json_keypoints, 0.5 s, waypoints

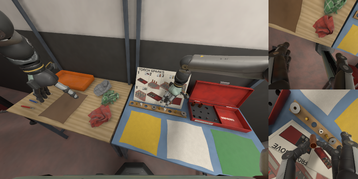R 565 -283 130, 0 0 -100, -51 86 0, 14, tips 0 -17 144, 23 82 144, 0 15 146, -23 78 145. L 421 364 334, 0 1 -100, 1 -100 -1, 126, tips 0 76 145, 23 -74 147, 0 -74 147, -23 -74 147. Base. Head 0 45. Camera 137 1 667, 70 0 -71, 0 -100 0
{"right": {"points": [565.5, -282.7, 249.5, 574.1, -297.4, 129.5, 556.4, -267.9, 129.6], "thumb": [0.0, -16.9, 144.3], "index": [23.0, 82.2, 143.7], "middle": [0.0, 15.2, 146.0], "ring": [-23.0, 77.6, 145.4]}, "left": {"points": [420.7, 363.6, 454.2, 421.4, 291.2, 333.8, 420.4, 437.3, 334.6], "thumb": [0.0, 75.7, 144.9], "index": [23.0, -74.1, 146.5], "middle": [0.0, -74.1, 146.5], "ring": [-23.0, -74.1, 146.5]}, "base": [0.0, 0.0, 0.000], "head": [0.000, 0.785]}

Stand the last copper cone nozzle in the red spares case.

{"right": {"points": [544.5, -480.7, 249.2, 549.2, -488.7, 129.2, 538.6, -471.1, 129.3], "thumb": [0.0, -7.1, 140.4], "index": [23.0, 81.9, 143.9], "middle": [0.0, 0.4, 140.0], "ring": [-23.0, 77.5, 145.4]}, "left": {"points": [420.5, 362.6, 454.5, 421.2, 290.4, 333.9, 420.2, 436.5, 335.0]}, "base": [0.1, 0.1, 0.000]}
